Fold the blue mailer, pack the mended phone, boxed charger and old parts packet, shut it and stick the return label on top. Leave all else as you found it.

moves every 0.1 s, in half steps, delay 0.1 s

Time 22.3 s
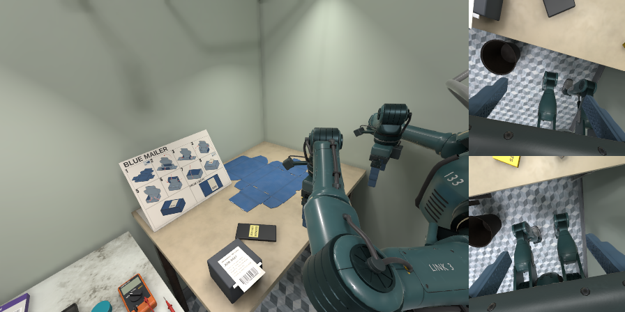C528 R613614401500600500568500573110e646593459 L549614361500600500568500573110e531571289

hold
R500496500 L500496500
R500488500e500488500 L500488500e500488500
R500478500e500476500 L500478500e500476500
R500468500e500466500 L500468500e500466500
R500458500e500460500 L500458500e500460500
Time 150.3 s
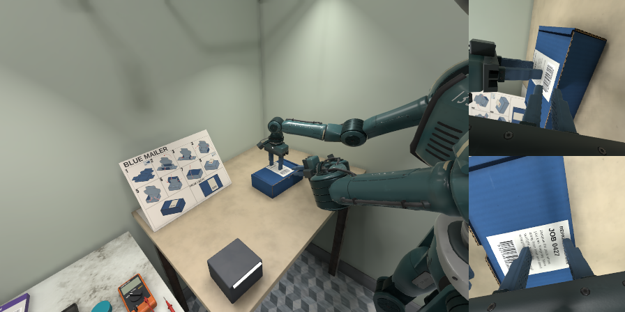C528 R539640473498600502438497578047e606588435 L557636452444542571526591467014e553587352

R511484486 L427468429492500493500e410468439
R523498473 L432468429492500493500e419468435
R520512481 L433466430490500494500e427464431
R505518493 L431468431490500494500e435464429
R499518498 L428468430489500492500e440458427
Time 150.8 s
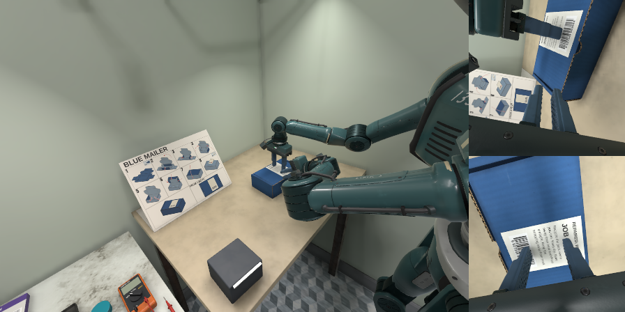C528 R543639469498600503438496578046e611594434 L540629435447551567532586460014e531578336

R499512498 L436470433492500493500e450460429
R500496500 L460480459496500495500
R501482497
R511484486 L498500501
R523498473
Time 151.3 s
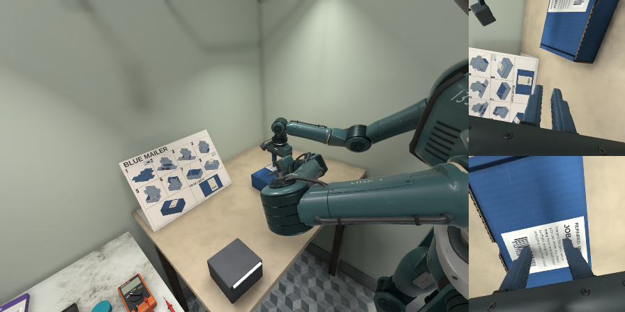C528 R542639469498600503438496578046e611594434 L527623422449557564536582455014e521570323

R517512481
R506516495
R500518500
R500516500
R500514500
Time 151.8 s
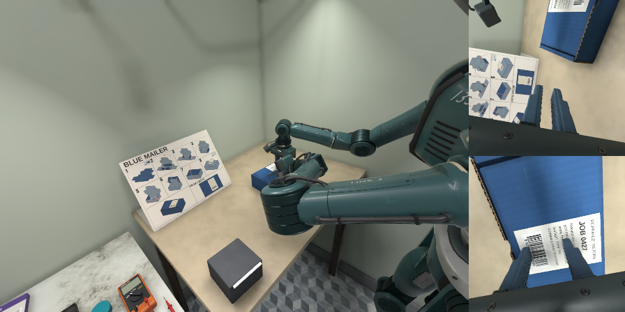C528 R546640465498600503438496578046e615598433 L527623422449557564536582455014e521570323

hold
hold
R501472502 L498502501500500500540
R506434508500502500540 L498502501500500500540
R524420531502504504540 L500500500500500500540
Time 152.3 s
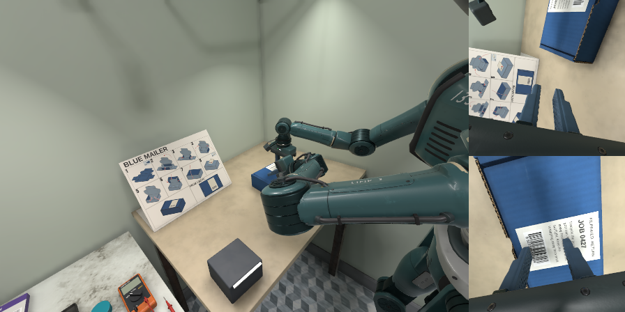C528 R546636466498600503438496578046e615598433 L527623422449557564536582455024e521571323

R546436549504506503540 L502498499500500500540
R555446562503506501532 L501498502500500500533
R556450564501508502500
R557450563502508504500
R553454559504508503500
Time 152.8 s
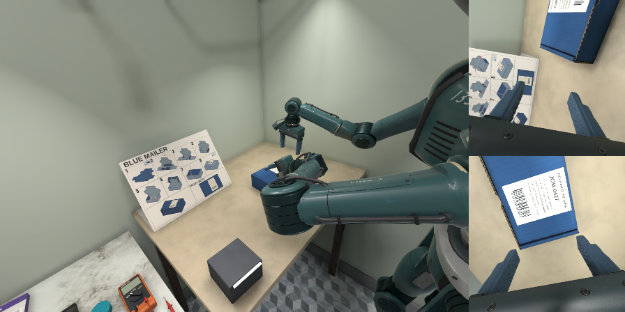C528 R559619480495600505443493582089e621594441 L527623422449557564536582455069e521571323

R534472537
hold
R501500502 L499502498
hold
hold
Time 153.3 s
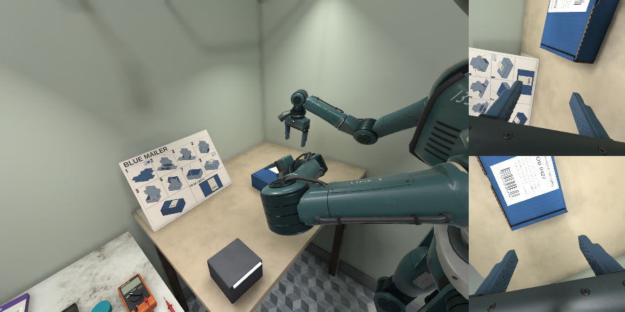C528 R565614486494600507445491583090e626593446 L527623422449557564536582455070e521571323

hold
hold
L502500499
hold
hold
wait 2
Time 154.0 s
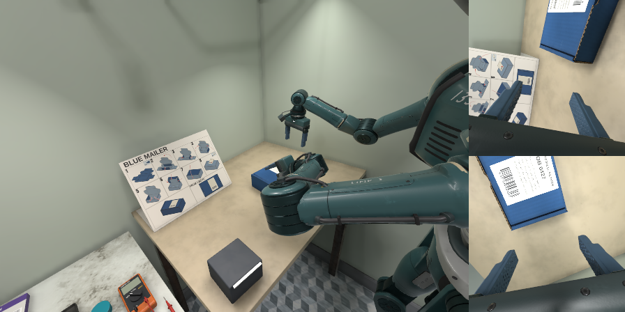C528 R565614486495600507445491583090e626592446 L527623422449557564536582455070e521571323

hold
hold
hold
hold
hold
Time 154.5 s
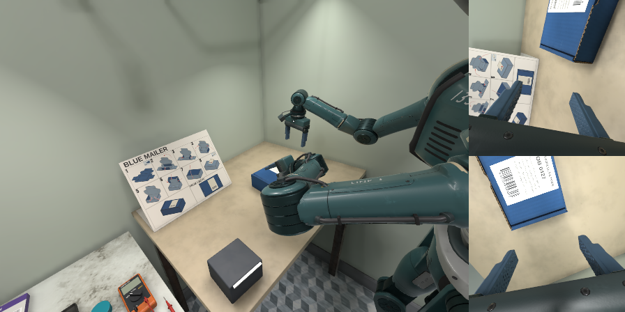C528 R565614486495600507445491583090e626592446 L527623422449557564536582455070e521571323

done
